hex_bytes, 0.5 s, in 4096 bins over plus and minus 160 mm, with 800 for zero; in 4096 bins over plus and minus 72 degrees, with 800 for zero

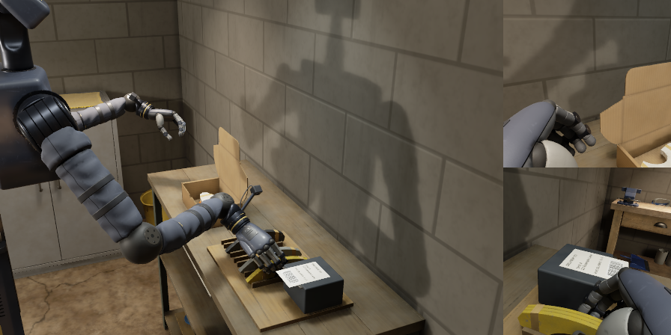R 74 746 1178, 56 83 2, 37 -23 -90, 15, tips 15 32 124, 21 64 125, 4 59 126, -12 57 122, -27 59 110. L -292 593 1822, 41 74 -54, -91 32 -25, 26, tips 15 -26 124, 21 -67 126, 4 -67 125, -12 -68 122, -28 -70 109. Base. Camera 809, 0 37 93, 100 0 0

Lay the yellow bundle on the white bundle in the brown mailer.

8B984A6A98158147DCFFF81D8E67A88017737D97FE7AA7DE7FE7D77F18017F2800800800800800800800B98800800800800800800800800800800800800800800800800800800
